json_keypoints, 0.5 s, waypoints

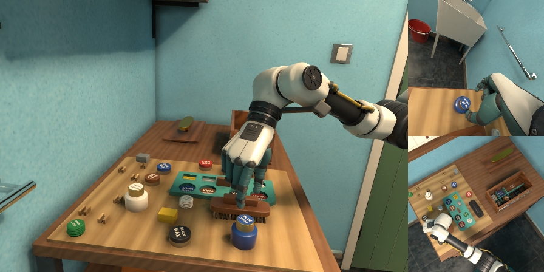R 642 -198 120, -2 1 -100, 84 54 -1, 33, tips 15 14 125, 16 80 126, 6 43 74, -10 40 66, -21 39 59. Base. Camera 904 206 395, -35 -88 -32, -93 36 5
{"arm": {"points": [643.5, -199.4, 239.5, 619.3, -212.4, 119.7, 664.1, -183.9, 119.3], "thumb": [15.3, 13.8, 124.5], "index": [15.5, 80.5, 125.7], "middle": [5.9, 43.4, 74.4], "ring": [-9.8, 40.5, 65.7], "little": [-21.0, 39.0, 59.5]}, "base": [0.0, 0.0, 0.000]}

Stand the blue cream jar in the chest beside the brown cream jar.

{"arm": {"points": [645.1, -197.8, 222.4, 622.2, -212.7, 102.6, 667.3, -184.2, 102.3], "thumb": [15.4, 13.5, 124.5], "index": [15.5, 80.7, 125.8], "middle": [5.7, 43.5, 73.7], "little": [-21.5, 39.1, 59.0]}, "base": [-0.1, 0.1, 0.001]}
